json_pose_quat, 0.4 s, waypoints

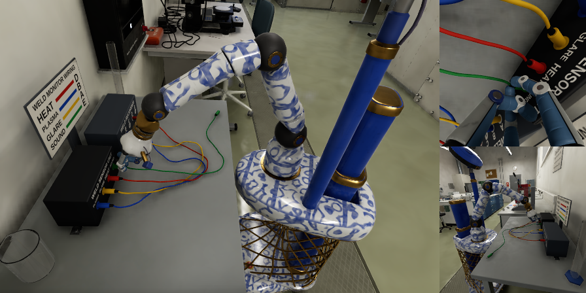R 549 312 61, 43 16 -89, 83 30 46, 14, tips 0 28 101, 9 -1 146, -9 -1 145. Base. Camera 130 776 650, 19 -74 -65, -95 -30 7
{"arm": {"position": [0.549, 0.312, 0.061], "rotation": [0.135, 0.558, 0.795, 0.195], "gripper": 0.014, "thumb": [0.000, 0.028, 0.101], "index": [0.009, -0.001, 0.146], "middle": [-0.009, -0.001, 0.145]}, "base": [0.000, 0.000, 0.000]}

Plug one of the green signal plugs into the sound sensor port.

{"arm": {"position": [0.549, 0.311, 0.061], "rotation": [0.136, 0.558, 0.795, 0.195], "gripper": 0.024, "thumb": [0.000, 0.027, 0.100], "index": [0.015, 0.003, 0.146], "middle": [-0.015, 0.003, 0.145]}}
